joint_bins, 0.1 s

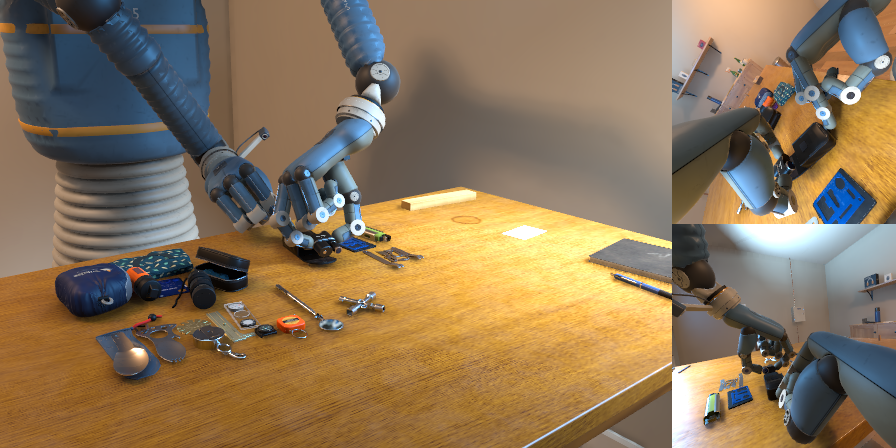R joints 75 -12 38 87 17 99 7, 656 89 25, 71 29 -64, 64 -65 41, 0, tips 37 70 129, 32 77 199, 10 70 120, -18 65 107. L joints 98 -6 -2 60 -112 44 26, 802 80 31, 33 -5 -94, 16 99 0, 19, tips 29 -44 176, 32 -106 178, 11 -72 101, -19 -69 90. Torso joints 339. Camera 1683 -558 404, -76 57 -29, 60 80 1

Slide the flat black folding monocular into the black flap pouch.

128 128 128 128 128 128 128 0 128 128 128 128 128 128 128 128 128 128 128 128 128 128 128 128 128 128 128 6 128 128 128 128 128 128 128 128 128 128 128 128 128
